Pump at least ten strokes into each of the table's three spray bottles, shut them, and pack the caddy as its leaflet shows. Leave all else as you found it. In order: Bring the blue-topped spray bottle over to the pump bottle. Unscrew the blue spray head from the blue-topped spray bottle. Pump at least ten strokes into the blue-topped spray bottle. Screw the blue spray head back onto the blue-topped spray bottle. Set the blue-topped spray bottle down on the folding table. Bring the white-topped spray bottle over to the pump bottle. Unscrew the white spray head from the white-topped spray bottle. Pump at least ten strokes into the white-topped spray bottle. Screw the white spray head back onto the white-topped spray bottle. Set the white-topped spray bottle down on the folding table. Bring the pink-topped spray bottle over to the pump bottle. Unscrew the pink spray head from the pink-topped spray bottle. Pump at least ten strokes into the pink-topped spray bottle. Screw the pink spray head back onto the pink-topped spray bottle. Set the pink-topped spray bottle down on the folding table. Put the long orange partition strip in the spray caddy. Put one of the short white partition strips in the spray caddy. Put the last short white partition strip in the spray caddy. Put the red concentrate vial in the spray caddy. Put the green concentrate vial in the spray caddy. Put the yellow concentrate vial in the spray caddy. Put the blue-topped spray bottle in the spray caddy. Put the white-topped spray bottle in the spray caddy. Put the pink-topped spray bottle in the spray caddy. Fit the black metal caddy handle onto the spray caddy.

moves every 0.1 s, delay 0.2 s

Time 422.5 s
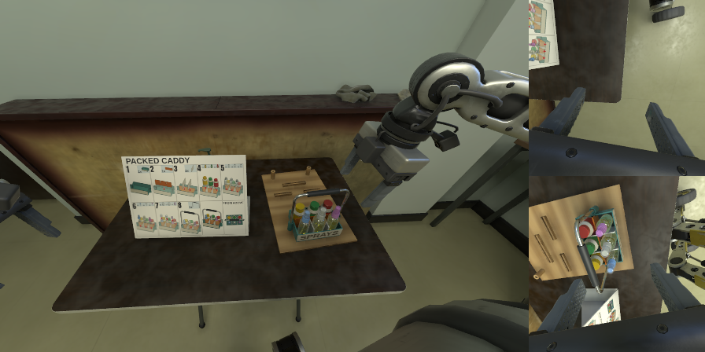C541 R548571317484598508518511402080e619533278 L401576281500600500488500401076e371530216 E481541

hold
hold
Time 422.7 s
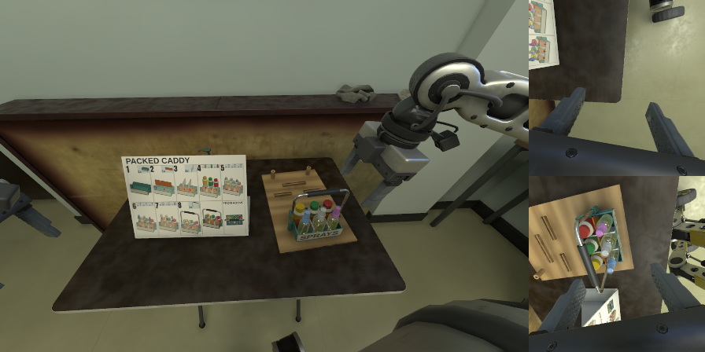C541 R548571317484598508518511402080e619533278 L401576281500600500488500401076e371530216 E481541

done
